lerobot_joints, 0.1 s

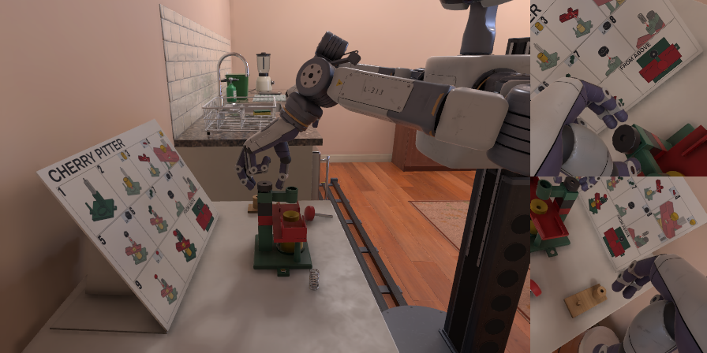R joints 98 31 -78 117 74 -78 53, 478 -1 234, 0 0 -100, 82 57 0, 62, tips 15 8 125, 24 85 126, 6 86 125, -10 40 66, -21 39 59. L joints 89 62 -81 109 68 -69 42, 582 270 166, 0 0 -100, -99 13 0, 42, tips 15 -18 124, 24 -75 125, 6 -76 125, -10 -40 66, -21 -39 59. Torso joints 635. Camera 571 909 402, 2 -94 -33, -100 -1 -1
{"right_j1.pos": 97.9, "right_j2.pos": 31.3, "right_j3.pos": -77.8, "right_j4.pos": 116.6, "right_j5.pos": 74.4, "right_j6.pos": -78.3, "right_j7.pos": 52.7, "right_grip.pos": 65, "right_thumb_x.pos": 15.2, "right_thumb_y.pos": 8.2, "right_thumb_z.pos": 124.7, "right_index_x.pos": 23.8, "right_index_y.pos": 85.2, "right_index_z.pos": 125.6, "right_middle_x.pos": 5.9, "right_middle_y.pos": 85.7, "right_middle_z.pos": 125.2, "right_ring_x.pos": -9.8, "right_ring_y.pos": 39.7, "right_ring_z.pos": 65.8, "right_little_x.pos": -21.1, "right_little_y.pos": 39.0, "right_little_z.pos": 59.3, "left_j1.pos": 89.4, "left_j2.pos": 61.8, "left_j3.pos": -81.3, "left_j4.pos": 108.5, "left_j5.pos": 68.0, "left_j6.pos": -69.4, "left_j7.pos": 42.0, "left_grip.pos": 44, "left_thumb_x.pos": 15.0, "left_thumb_y.pos": -18.2, "left_thumb_z.pos": 124.3, "left_index_x.pos": 23.5, "left_index_y.pos": -75.1, "left_index_z.pos": 125.4, "left_middle_x.pos": 6.4, "left_middle_y.pos": -75.5, "left_middle_z.pos": 125.4, "left_ring_x.pos": -9.6, "left_ring_y.pos": -39.8, "left_ring_z.pos": 65.9, "left_little_x.pos": -21.3, "left_little_y.pos": -39.4, "left_little_z.pos": 59.4, "t1.pos": 635.4}

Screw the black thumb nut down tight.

{"right_j1.pos": 97.8, "right_j2.pos": 31.4, "right_j3.pos": -77.9, "right_j4.pos": 116.6, "right_j5.pos": 74.4, "right_j6.pos": -78.3, "right_j7.pos": 52.7, "right_grip.pos": 65, "right_thumb_x.pos": 15.3, "right_thumb_y.pos": 7.7, "right_thumb_z.pos": 124.7, "right_index_x.pos": 23.8, "right_index_y.pos": 85.1, "right_index_z.pos": 125.6, "right_middle_x.pos": 5.9, "right_middle_y.pos": 85.5, "right_middle_z.pos": 125.3, "right_ring_x.pos": -9.9, "right_ring_y.pos": 39.7, "right_ring_z.pos": 65.2, "right_little_x.pos": -21.6, "right_little_y.pos": 39.0, "right_little_z.pos": 59.5, "left_j1.pos": 89.8, "left_j2.pos": 58.0, "left_j3.pos": -82.0, "left_j4.pos": 110.2, "left_j5.pos": 59.4, "left_j6.pos": -80.7, "left_j7.pos": 63.8, "left_grip.pos": 44, "left_thumb_x.pos": 15.5, "left_thumb_y.pos": -18.4, "left_thumb_z.pos": 124.3, "left_index_x.pos": 23.5, "left_index_y.pos": -74.9, "left_index_z.pos": 125.4, "left_middle_x.pos": 6.3, "left_middle_y.pos": -75.6, "left_middle_z.pos": 125.3, "left_ring_x.pos": -9.6, "left_ring_y.pos": -39.8, "left_ring_z.pos": 65.9, "left_little_x.pos": -21.2, "left_little_y.pos": -39.4, "left_little_z.pos": 58.9, "t1.pos": 635.1}
